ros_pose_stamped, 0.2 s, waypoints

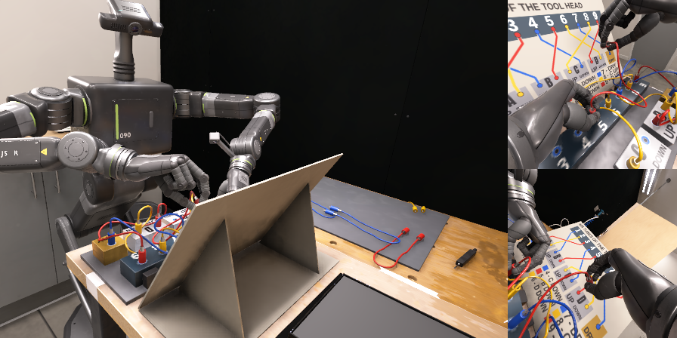R 584 -162 1037, 60 31 -74, 49 59 64, 7, tips 15 35 124, 24 57 125, 5 58 124, -10 43 56, -22 42 51. L 520 -50 934, -15 -55 -82, -90 41 -11, 3, tips 17 -38 123, 24 -54 124, 4 -57 125, -10 -43 56, -22 -42 51. Base. Camera 1002 -515 1292, -60 74 -32, 76 65 8
right_pose: {position: {x: 0.5844, y: -0.1620, z: 1.0371}, orientation: {x: 0.360, y: 0.860, z: 0.277, w: 0.232}}
right_gripper: {position: 0.0070}
right_thumb: {thumb_x: 0.0153, thumb_y: 0.0355, thumb_z: 0.1245}
right_index: {index_x: 0.0244, index_y: 0.0572, index_z: 0.1251}
right_middle: {middle_x: 0.0052, middle_y: 0.0579, middle_z: 0.1242}
right_ring: {ring_x: -0.0099, ring_y: 0.0429, ring_z: 0.0561}
right_little: {little_x: -0.0219, little_y: 0.0418, little_z: 0.0506}
left_pose: {position: {x: 0.5200, y: -0.0500, z: 0.9345}, orientation: {x: 0.502, y: -0.811, z: 0.206, w: 0.220}}
left_gripper: {position: 0.0027}
left_thumb: {thumb_x: 0.0167, thumb_y: -0.0378, thumb_z: 0.1230}
left_index: {index_x: 0.0235, index_y: -0.0539, index_z: 0.1239}
left_middle: {middle_x: 0.0041, middle_y: -0.0572, middle_z: 0.1247}
left_ring: {ring_x: -0.0101, ring_y: -0.0429, ring_z: 0.0558}
left_little: {little_x: -0.0218, little_y: -0.0419, little_z: 0.0512}
base: {forward: 0.0000, left: 0.0000, turn_left: 0.000}

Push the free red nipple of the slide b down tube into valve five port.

right_pose: {position: {x: 0.5844, y: -0.1627, z: 1.0371}, orientation: {x: 0.360, y: 0.860, z: 0.277, w: 0.232}}
right_gripper: {position: 0.0000}
right_thumb: {thumb_x: 0.0169, thumb_y: 0.0473, thumb_z: 0.1207}
right_index: {index_x: 0.0220, index_y: 0.0504, index_z: 0.1224}
right_middle: {middle_x: 0.0055, middle_y: 0.0535, middle_z: 0.1223}
right_ring: {ring_x: -0.0100, ring_y: 0.0427, ring_z: 0.0560}
right_little: {little_x: -0.0214, little_y: 0.0414, little_z: 0.0508}
left_pose: {position: {x: 0.5202, y: -0.0470, z: 0.9261}, orientation: {x: 0.499, y: -0.799, z: 0.222, w: 0.251}}
left_gripper: {position: 0.0000}
left_thumb: {thumb_x: 0.0158, thumb_y: -0.0563, thumb_z: 0.1155}
left_index: {index_x: 0.0223, index_y: -0.0486, index_z: 0.1219}
left_middle: {middle_x: 0.0052, middle_y: -0.0413, middle_z: 0.1169}
left_ring: {ring_x: -0.0101, ring_y: -0.0428, ring_z: 0.0557}
left_little: {little_x: -0.0215, little_y: -0.0419, little_z: 0.0512}
base: {forward: 0.0000, left: -0.0001, turn_left: 0.000}
